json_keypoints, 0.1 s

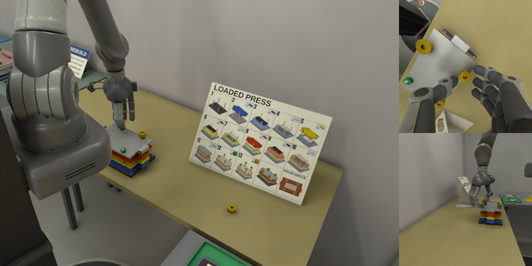R 380 231 118, 4 -3 -100, 64 77 1, 32, tips 0 -29 176, 30 26 178, 0 27 178, -30 26 178. Base. Camera -145 -646 794, 60 55 -58, 71 -70 7
{"arm": {"points": [374.5, 234.7, 237.8, 363.0, 211.5, 117.8, 396.6, 251.5, 118.2], "thumb": [0.0, -28.8, 175.9], "index": [30.3, 26.2, 178.1], "middle": [0.0, 26.7, 177.8], "ring": [-30.3, 26.3, 178.2]}, "base": [0.0, 0.0, 0.000]}

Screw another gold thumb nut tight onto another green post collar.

{"arm": {"points": [374.6, 238.4, 237.7, 374.5, 211.6, 117.9, 387.1, 261.8, 117.8], "thumb": [0.0, -28.5, 176.3], "index": [30.3, 26.1, 178.1], "middle": [0.0, 26.6, 177.9], "ring": [-30.3, 25.9, 178.2]}, "base": [-0.1, 0.0, 0.000]}
